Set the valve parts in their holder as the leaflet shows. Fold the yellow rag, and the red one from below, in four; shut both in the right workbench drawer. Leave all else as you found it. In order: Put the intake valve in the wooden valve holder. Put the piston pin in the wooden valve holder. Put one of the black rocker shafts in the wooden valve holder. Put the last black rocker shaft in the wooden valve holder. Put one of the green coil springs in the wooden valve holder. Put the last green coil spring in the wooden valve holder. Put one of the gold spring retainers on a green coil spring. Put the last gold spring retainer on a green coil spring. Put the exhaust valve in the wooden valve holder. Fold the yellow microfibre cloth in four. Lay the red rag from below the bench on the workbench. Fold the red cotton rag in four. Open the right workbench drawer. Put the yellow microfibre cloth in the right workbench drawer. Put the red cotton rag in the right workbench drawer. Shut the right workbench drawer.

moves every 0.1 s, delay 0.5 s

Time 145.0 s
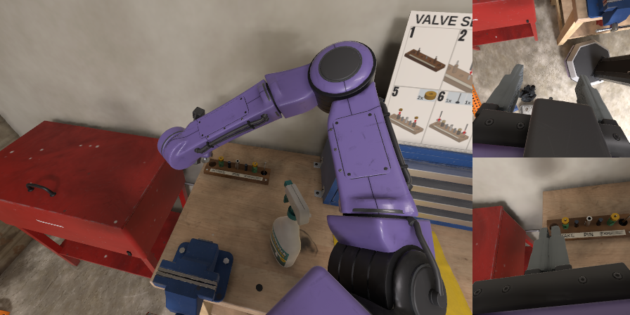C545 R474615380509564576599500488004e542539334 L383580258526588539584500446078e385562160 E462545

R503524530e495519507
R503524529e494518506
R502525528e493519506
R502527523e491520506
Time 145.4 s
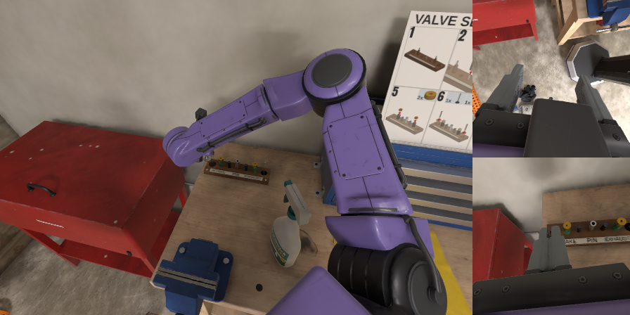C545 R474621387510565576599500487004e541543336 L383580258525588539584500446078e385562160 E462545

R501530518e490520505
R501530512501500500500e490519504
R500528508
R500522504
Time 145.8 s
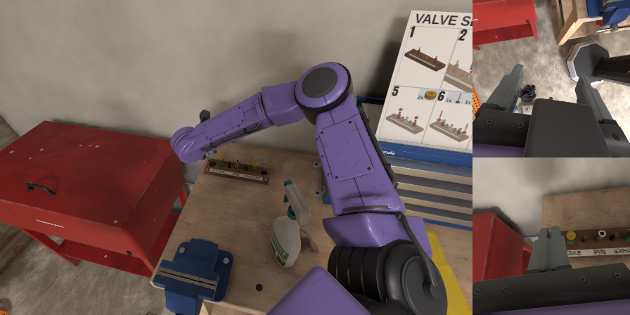C545 R475628397510565576599500487004e539549339 L383580258525588539584500446078e385562160 E462545

R500516502
R500509501
hold
hold
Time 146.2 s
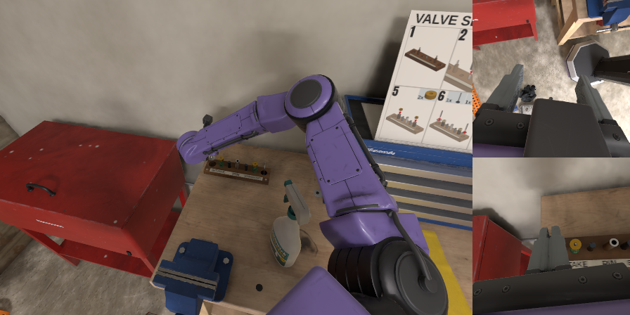C545 R475638403510564576599500487004e536556340 L383580258525588539584500446078e385562160 E462545

hold
hold
R500501500
hold
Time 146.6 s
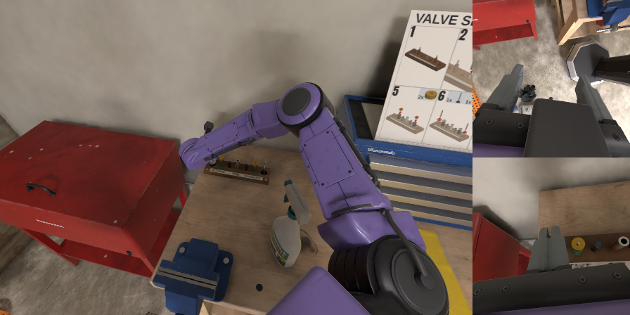C545 R475644405510564576599500487004e534559341 L383580258525588539584500446078e385562160 E462545

R500503499
R500504499
R500505499
R500505500
R500505500
R500505500499500501500
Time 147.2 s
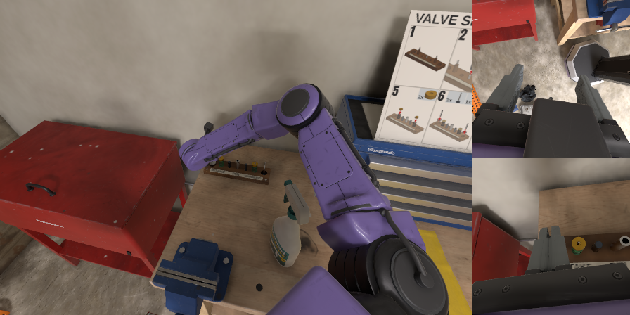C545 R475645405510564576599500487004e534559341 L383580258525588539584500446078e385562160 E462545

R500505500
R501505500
R501505500500500500500
R500505500
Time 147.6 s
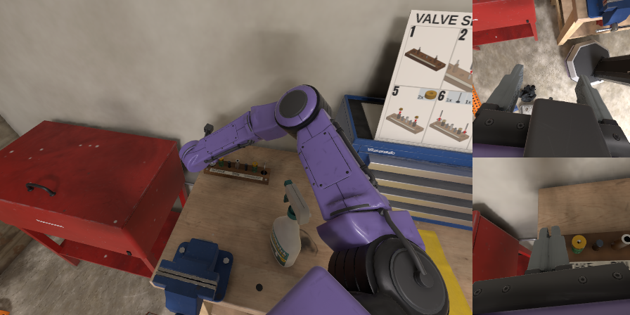C545 R475646405510564576599500487004e533560341 L383580258525588539584500446078e385562160 E462545

R500505500
R500504500
R500503499
R500502499
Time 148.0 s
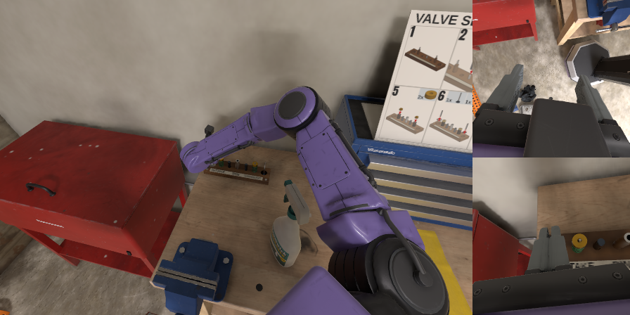C545 R475648405509565576599501487004e533561341 L383580258525588539584500446078e385562160 E462545

hold
hold
R500501500500500500514
hold
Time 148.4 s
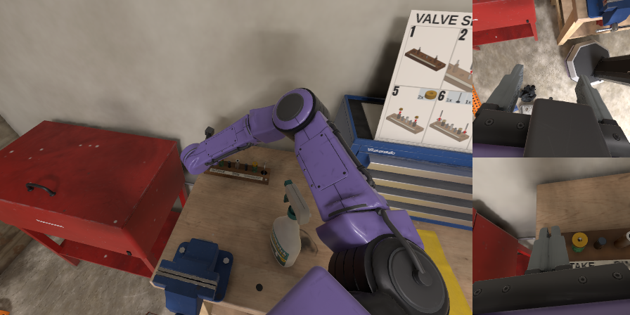C545 R475650405509565576599500487004e532562341 L383580258526588539584500446078e385562160 E462545

hold
hold
hold
hold
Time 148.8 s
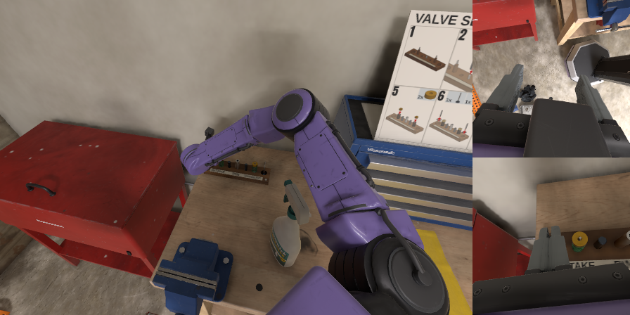C545 R475650405509564576599500487004e532562341 L383580258525588539584500446078e385562160 E462545

hold
R500491496 L501500501500498500500
R499481492e508488499 L502500502499496500500
R499467485499501500500e513480498 L503501504499494500500
R498457478497502500507e515474496 L505501505498492500497
R499453471493505501500e516470494 L505501506498490500500
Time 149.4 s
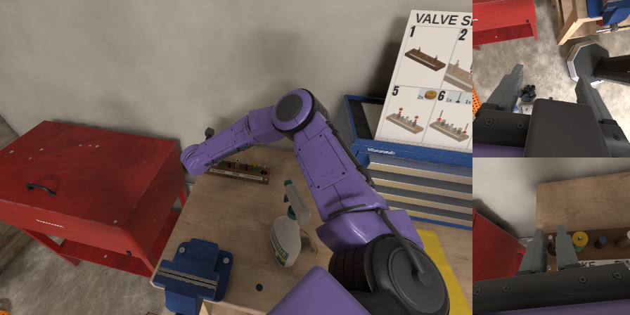C545 R475650405509564576599500487018e532562341 L383580258525588539584500446078e385562160 E462545

R498453465489507502505e516471493 L506501506498490500500
R499454462486509503500 L505501506499490500500
R499455460485510503506 L505501506498490500500
R499455459485510503500 L506501506498489500500
